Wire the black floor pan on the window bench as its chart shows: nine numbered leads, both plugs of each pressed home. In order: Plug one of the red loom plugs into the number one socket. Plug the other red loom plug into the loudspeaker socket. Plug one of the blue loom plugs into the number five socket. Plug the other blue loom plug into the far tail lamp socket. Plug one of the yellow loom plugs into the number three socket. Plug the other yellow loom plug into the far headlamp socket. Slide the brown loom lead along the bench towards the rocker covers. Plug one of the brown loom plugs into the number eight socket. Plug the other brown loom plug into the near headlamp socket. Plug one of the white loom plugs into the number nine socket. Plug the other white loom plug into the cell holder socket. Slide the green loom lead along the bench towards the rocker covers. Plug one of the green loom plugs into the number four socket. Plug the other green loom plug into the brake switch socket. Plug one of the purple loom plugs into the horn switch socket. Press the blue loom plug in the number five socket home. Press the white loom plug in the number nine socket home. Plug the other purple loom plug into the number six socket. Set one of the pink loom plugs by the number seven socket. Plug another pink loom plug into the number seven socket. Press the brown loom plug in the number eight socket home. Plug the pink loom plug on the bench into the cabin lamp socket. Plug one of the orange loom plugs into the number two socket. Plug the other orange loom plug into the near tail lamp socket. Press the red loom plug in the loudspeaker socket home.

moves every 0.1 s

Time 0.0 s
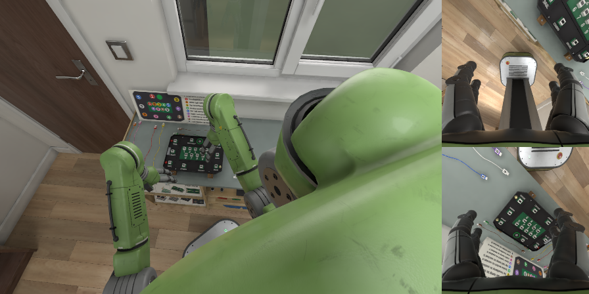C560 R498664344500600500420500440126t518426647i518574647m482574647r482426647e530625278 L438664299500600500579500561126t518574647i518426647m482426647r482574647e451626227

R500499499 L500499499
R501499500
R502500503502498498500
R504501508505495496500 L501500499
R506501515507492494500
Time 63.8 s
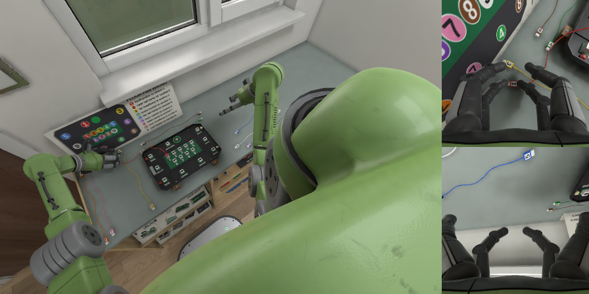C560 R520644389477587544411500454126t518402631i518603628m482521646r482478646e532628294 L384674337528578555592495460030t518523647i518477646m482478649r482511648e420611249

hold
L502503498499500499500m500496498r500510500
Lm500492498r500508499
Lr500508499
Lm500493497r500509499
Lm500495498r500506501
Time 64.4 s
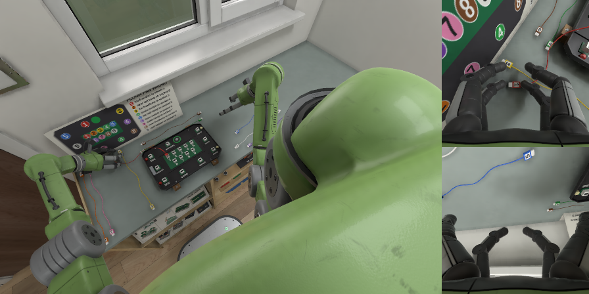C560 R520644389477587544411500454126t518402631i518603628m482521646r482478646e532628294 L384675337529579555591494460030t518523647i518477646m482475646r482519647e420611249

Lm500498499r500503501
Lm500503502r500500502
Lm500507502r500498501
Lm500508502
Lm500508502
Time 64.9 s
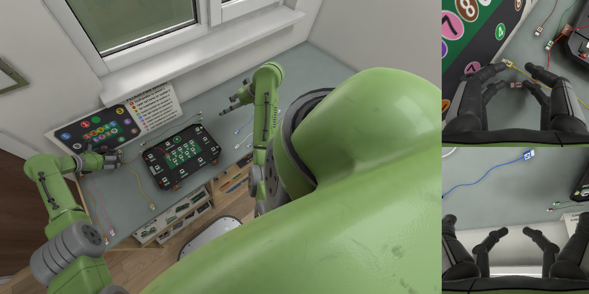C560 R520644389477587544411500454126t518402631i518603628m482521646r482478646e533628294 L384675337529579555592494460030t518523647i518477646m482477646r482521648e420611249

Lm500508502
Lm500505502
Lm500501500
Rt500504503m500498500r500502500 Lm500496499
Rt500507506m500497500r500504500 Lm500492498
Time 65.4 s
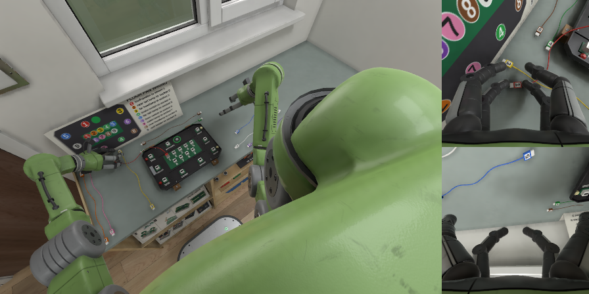C560 R520644389477587544411500454126t518402631i518603628m482521646r482479646e532628294 L384674337529579555592494460030t518523647i518477646m482481648r482521648e420611249

Rt500499500 Lm500492498
Rt500498498 Lm500493498
Rt500495497m500499501 Lm500491499
Rt500497498 Lm500492501
Rt500499499 Lm500496503
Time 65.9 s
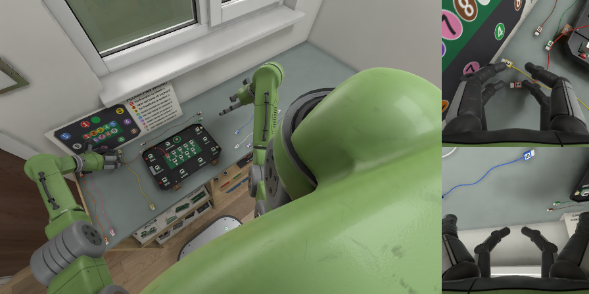C560 R520644389477587544411500454126t518401631i518603628m482518647r482482646e532628294 L384675337529579555591494460030t518523647i518477646m482472645r482521648e420611249

Rt500498498 Lm500504503r500501500
Lm500508502
Rt500499499 Lm500508502
Lm500509501
Lm500508500
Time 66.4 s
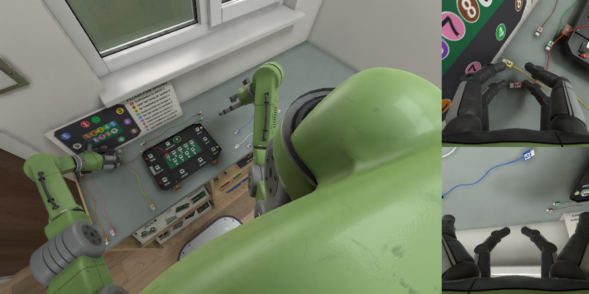C560 R520644389477587544411500454126t518400630i518603628m482518647r482482646e533628294 L384674337529579555592494460030t518523647i518477646m482479648r482521648e420611249

Rt500501501 Lm500506499r500499500
Lm500502497
R498499498500501501500 Lm500495498
R494500496498502502500t500499499 L501497499m500492498
R486501492496505504500t500499499 L500490498m500491499
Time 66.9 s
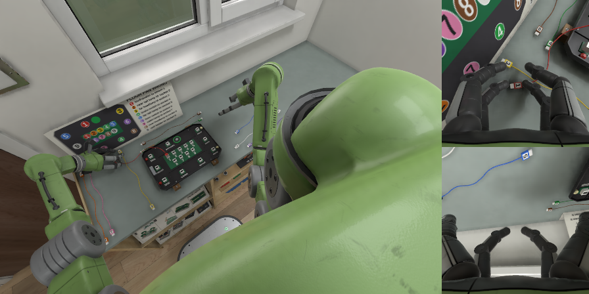C560 R519644389477587544410498456126t518400631i518603628m482518647r482482646e532627294 L384675337529579554591494460030t518523647i518477646m482479645r482521648e420611249

R476503488493509506500 L498481495500502502500m500493500
R466504483490513509500t500501500 L497473491500506505500m500499501r500501499
R458505479487516511500t500501501 L494465485499510508500m500502502r500502499
R453505477486517513500t500502501 L491461478498514511500
R451505477485518514500t500501501 L488462472497518514500r500502499
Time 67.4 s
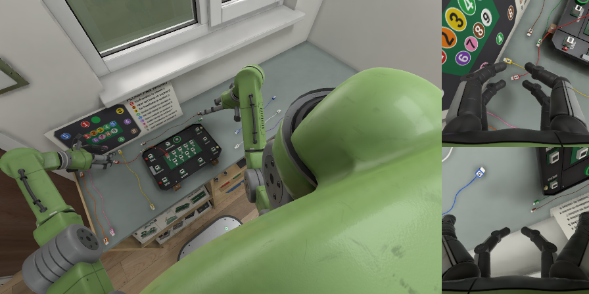C560 R501647380472590533405477480126t518401631i518603628m482518647r482482646e529625291 L382660331527582550586503449030t518523647i518477646m482475647r482522647e421606246

R451504477485519514500 L487467468497521516500m500502500
R451504478484519514500 L486474466497522517500
R451503478485518514500t500499500 L486481465497522517500
R452502478485518515500 L486489465496522517500
R452500479485518515500 L486494465496522517500e503506491
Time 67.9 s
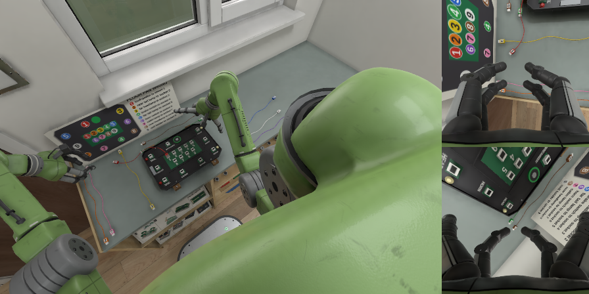C560 R475649368459589520413455521126t518401631i518603628m482518647r482482646e527622289 L375649314517591537557522421030t518523647i518477646m482477647r482523647e423603241

R452498479485519515500t500498498 L485497465497522517500
R452497479485519514500 L485500464497522517500
R452496479485519514500 L484501464496522517500
R453497479485518515500t500501501 L485502464496522517500
R453498480485518515500t500502501 L485502464497521517500
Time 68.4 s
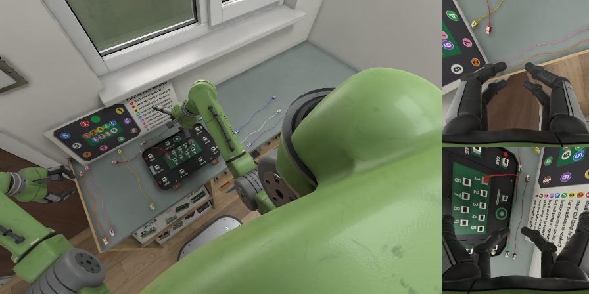C560 R450647357444582513439449560126t518399630i518603628m482518647r482482646e524621287 L366648296501596529515528405030t518523647i518477646m482477647r482523647e427608234

R454498480485519515500 L485502464497521518500
R454498480485519515500t500501500 L484501464497521518500
R454499480485519515500t500501500 L483499464497521517500
R454501481485519514500 L483497463497521517500
R454504481485519514500 L483496464497521517500
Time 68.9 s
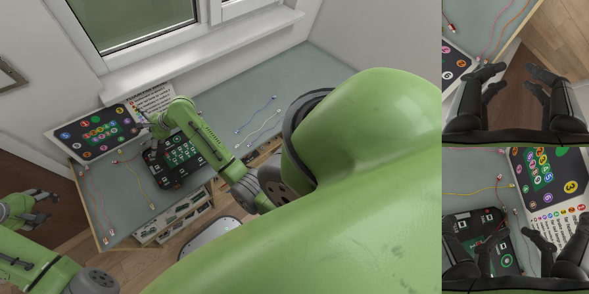C560 R425647347431571514476460588126t518402631i518603628m482518647r482482646e521622286 L357648277481594528470522407030t518523647i518477646m482477647r482523647e433616226

R455508481486519515500 L482494464497521518500
R455512481486519515500 L482492465497521517500
R456517480486519515500 L484492469497519515500
R457521481486518514500 L487493474497515513500
R461526482487517513500 L491495482498511510500
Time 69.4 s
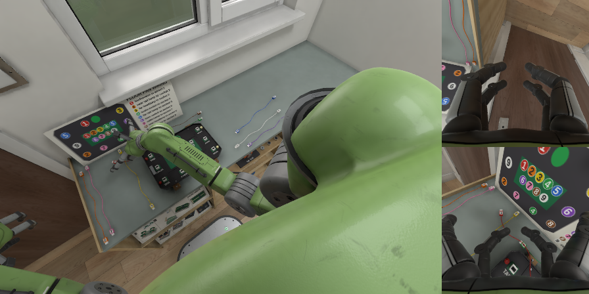C560 R401654337421558522515484598126t518402631i518603628m482518647r482482646e517625284 L348645261466588533437504423030t518523647i518477646m482477647r482523647e436622220

R467527485489515511500 L495496488499507506500
R476526489492511509500 L498498494
R485522493495507506500
R494517497 L501499500
R499510499500501502500
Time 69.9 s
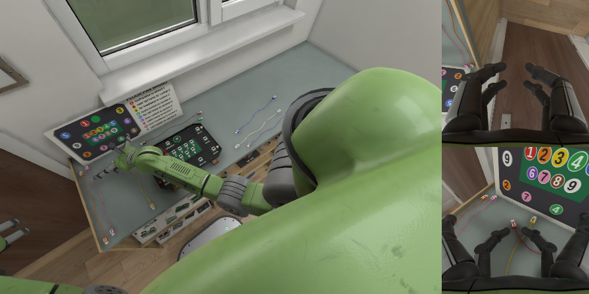C560 R390667332419551528533500595126t518402631i518603628m482518647r482482646e512628284 L346644257464587534432500427030t518523647i518477646m482477647r482523647e437623219

R501504500
hold
hold
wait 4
R501499501 L502499501
R502499501
